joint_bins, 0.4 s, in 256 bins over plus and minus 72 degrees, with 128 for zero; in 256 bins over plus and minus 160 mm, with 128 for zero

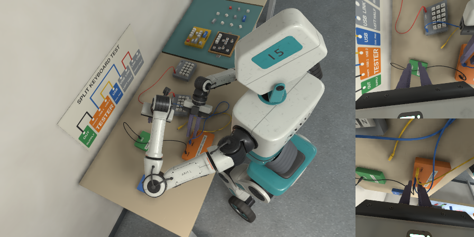R joints 56 -5 -64 95 -107 79 153, 297 236 870, -24 63 -73, -92 -38 -2, 20. L joints 70 68 -43 126 -103 107 -7, 439 331 970, 40 9 -91, -75 -55 -38, 24. Torso joints 272. Base. Camera -163 544 2017, 43 -25 -87, -69 -71 -14

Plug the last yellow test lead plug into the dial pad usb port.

151 143 130 157 121 149 135 47 134 129 125 124 145 126 136 41 130 128 128 128
